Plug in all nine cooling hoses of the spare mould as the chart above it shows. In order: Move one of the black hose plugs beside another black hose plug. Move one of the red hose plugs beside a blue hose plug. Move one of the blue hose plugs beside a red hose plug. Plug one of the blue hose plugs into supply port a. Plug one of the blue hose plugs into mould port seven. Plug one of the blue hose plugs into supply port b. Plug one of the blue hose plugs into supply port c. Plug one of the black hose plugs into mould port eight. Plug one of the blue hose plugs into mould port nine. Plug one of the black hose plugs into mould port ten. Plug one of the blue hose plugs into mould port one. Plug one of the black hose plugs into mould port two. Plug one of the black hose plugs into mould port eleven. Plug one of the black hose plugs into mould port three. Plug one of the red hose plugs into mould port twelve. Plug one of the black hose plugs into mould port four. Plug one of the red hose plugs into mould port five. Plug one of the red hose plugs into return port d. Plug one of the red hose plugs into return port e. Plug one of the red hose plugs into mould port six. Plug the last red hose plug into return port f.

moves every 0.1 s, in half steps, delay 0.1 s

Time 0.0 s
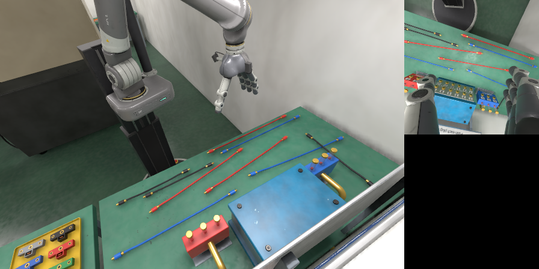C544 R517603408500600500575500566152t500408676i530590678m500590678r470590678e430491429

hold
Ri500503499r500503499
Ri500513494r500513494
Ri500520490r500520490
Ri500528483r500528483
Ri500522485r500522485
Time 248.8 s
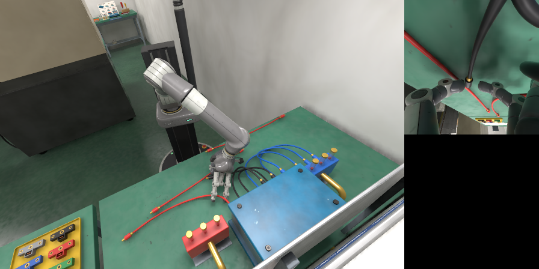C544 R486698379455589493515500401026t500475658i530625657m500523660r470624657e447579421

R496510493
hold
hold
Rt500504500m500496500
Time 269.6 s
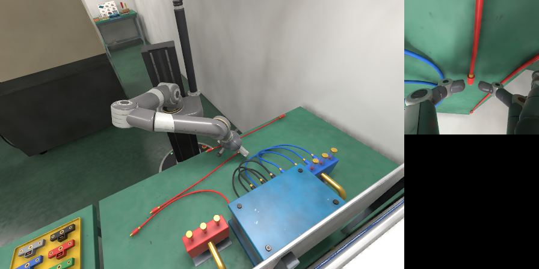C544 R523696418536589528439500579025t500475658i530625657m500523660r470625657e403609405

R499528498e505512494
R499518498498500501500e499510496
Rt500506500m500495500e496506499
R498508501t500505501
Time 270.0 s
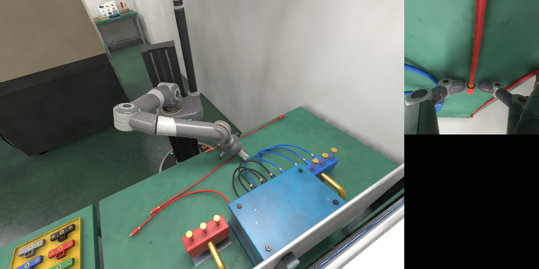C544 R523702418535589529439498580025t500475657i530629652m500523660r470625657e405611404

Rm500495500
Rt500503501m500495500
Rm500495500
Rm500495500
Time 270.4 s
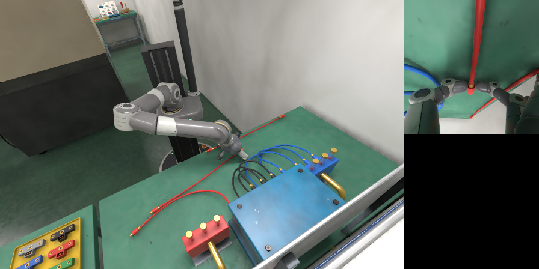C544 R523702418535589528440498580015t500480657i530629652m500518660r470625657e405611404

Rt500498500m500499499
Rt500501499i500494506m500496497r500498501
Rt500502499m500495498r500497502
Ri500493507r500497502
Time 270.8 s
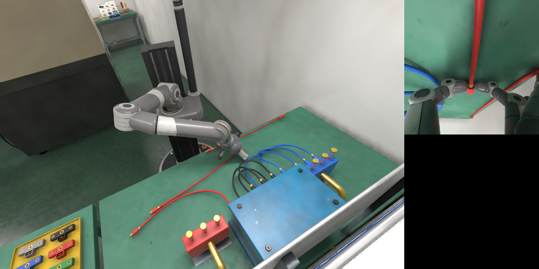C544 R523702418535589528440498580012t500480657i530630652m500515659r470624658e405611404

Rr500496504
Rt500503499i500492508m500496498
Rt500504499i500491509m500495498r500495504
R499496498t500505499i500490509m500494497r500499501
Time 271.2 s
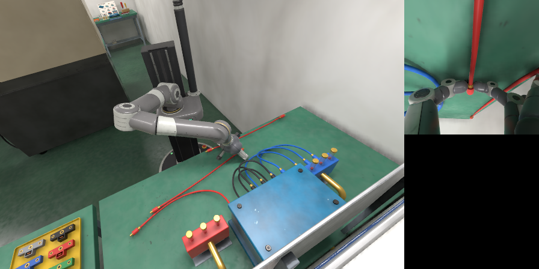C544 R523702418535589529440498580010t500480657i530629652m500514659r470621660e405611404

R501474497m500493497
R499450496496504495500t500506498m500492496r500498501
R492434496497516497500t500506497i500493506m500490495r500499501
R484430497499528498500t500507497i500492506m500489495r500498502
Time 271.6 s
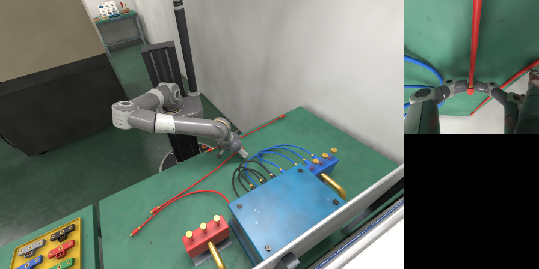C544 R523696418536589527441500580010t500481658i530620661m500514660r470618663e403608405

R479430494500538500500t500507496i500492506r500495503
R476430491500546500500t500508496m500488494r500497502
R474430491500548500500t500509496i500495503m500487493r500497502e455440556
R474430491502550499500t500509495m500486492r500495503
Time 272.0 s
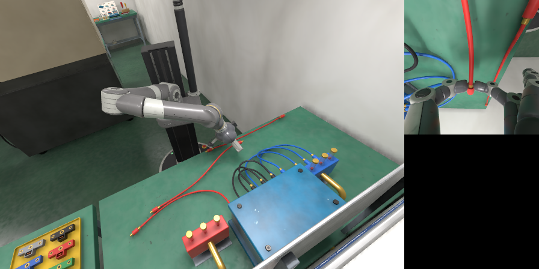C544 R520683416542589517462500592010t500481658i530613666m500514660r470614666e394595415

R475430489502550499500t500510495i500497502m500485492r500495503
R479442479504548499500t500510494m500484491
R484464457510546499500t500511494i500499501m500483491r500498501
R490484430518544496500
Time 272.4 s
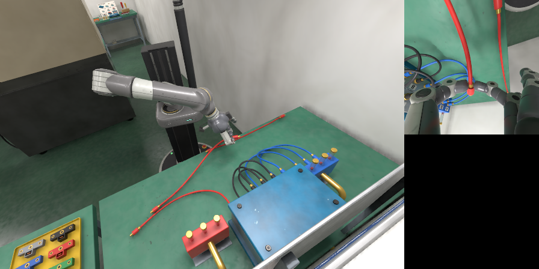C544 R514667414546589500500500600009t500482658i530609669m500514660r470609668e387581429

R493494418522544495500t500512493i500498501m500482489r500498501
R494498416521544493500
R494498414520544491500i500498501m500481488r500498501
R493500412520544490500
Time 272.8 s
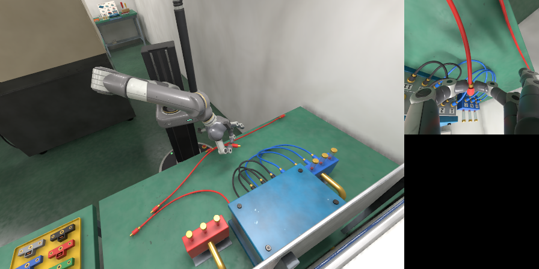C544 R512663398547588496534485593009t500482658i530607670m500514661r470607670e387582429

R493500412517544486500t500513492i500498501m500479487r500498502e495522483
R496498415516544484500
R494498414516544484500t500514491i500497501m500478486r500497502
R494502416514542483500
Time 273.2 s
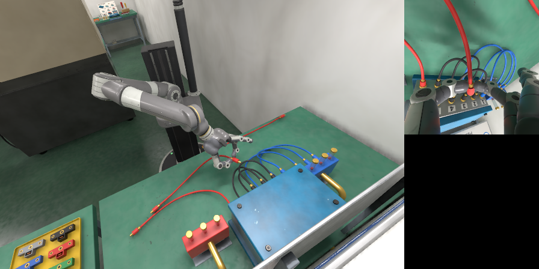C544 R511663378553584492561468573009t500482658i530605671m500514661r470606671e386586425

R496506420510540484500t500515491i500498501m500477485
R500516429506532486500t500516490i500498501m500476484r500498501
R509530443503520491500
R509538457501510496500i500498502m500475483r500497501
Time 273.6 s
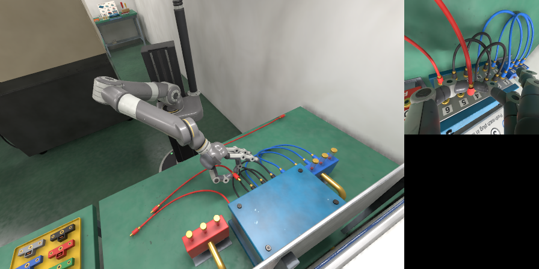C544 R510665358560578482576452545009t500482658i530602672m500514661r470603673e387590422

R510534472499504498500
R508526485t500517489i500497502m500474482r500497501
R506514492m500475483r500498501
Ri500497501r500497502
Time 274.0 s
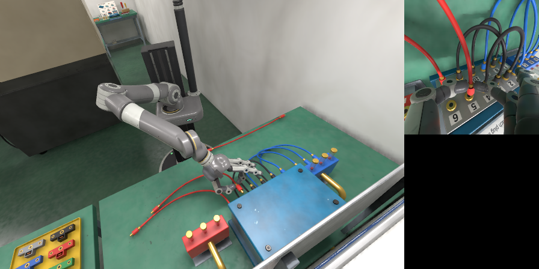C544 R512672351561577481577450540009t500482658i530601674m500514661r470600674e391594417

Rt500513492i500495502m500480487r500493503
Rt500510494i500494502m500485491r500493503
Rr500496502
R500500500i500498501r500500501
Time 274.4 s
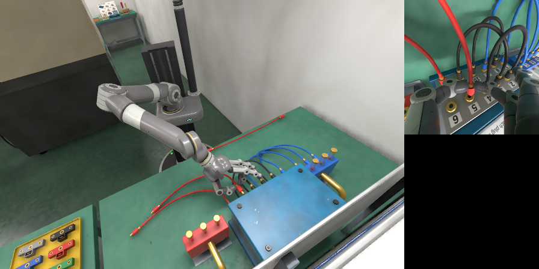C544 R513673350561577480577450540009t500482658i530595676m500514661r470593677e391594417

R501500497503500501500
R501498491508500504500i500501500r500501499
R502496487510500505500
R505496488512500505500
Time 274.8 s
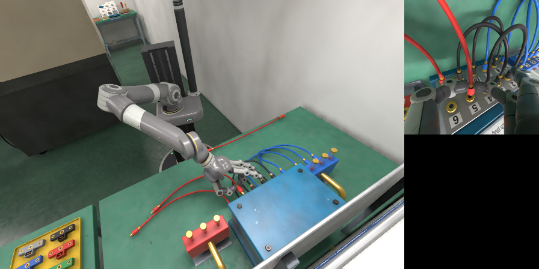C544 R513673349560578482577450539009t500482658i530593677m500514661r470593677e392595416

R507496487510500505500
R508500485
R508502487500496500500
R505502488500490500500
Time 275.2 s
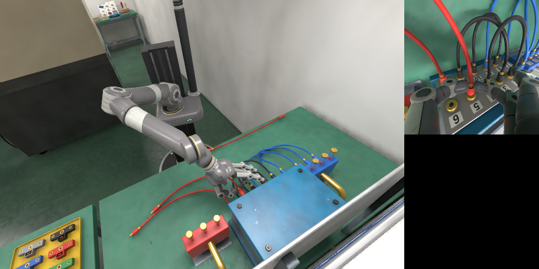C544 R514672347557581487579450536009t500482658i530594677m500514661r470594676e397597413

R501498489500490500500i500501500m500484491r500501500
Rt500512493m500481489
R501498496t500514491m500479486
Rt500516490m500476484
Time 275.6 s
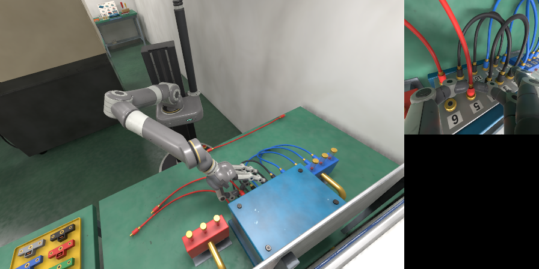C544 R514673345558581491577450540009t500482658i530595677m500514661r470595676e397600411

Rt500517489m500474482
R503500497500498500500t500519487m500471479
R506498494503490501500
R509498489505486503500m500471480
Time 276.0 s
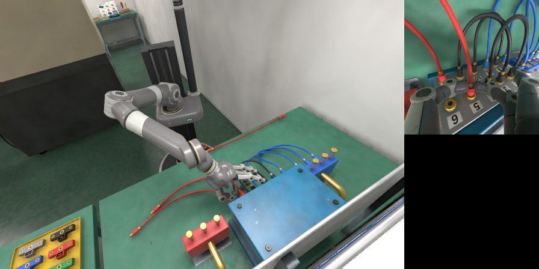C544 R514673345558581492577450541009t500482658i530595677m500514661r470595676e398600411

R510500486503488501500
R512498484498492501500
R512498479e513516489
R512500479e513516489
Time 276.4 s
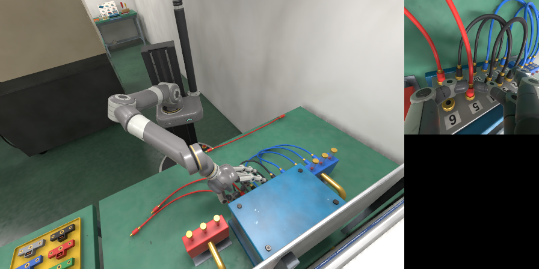C544 R515673343557582498574450546008t500482658i530595677m500513661r470595676e401603408

R510498480e512508492
R510498480497498499500e513504494
hold
Rt500519488m500470479
